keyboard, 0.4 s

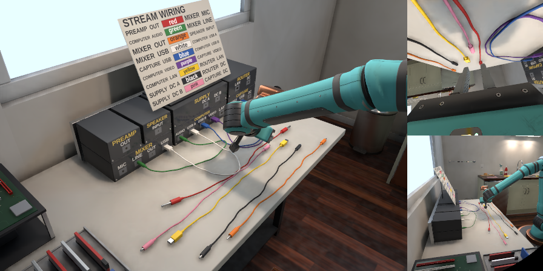R 216 609 914, 52 64 57, -74 0 67, 26. Camera 677, 0 56 83, 100 0 0

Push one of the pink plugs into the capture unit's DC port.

> d3 f36 w5
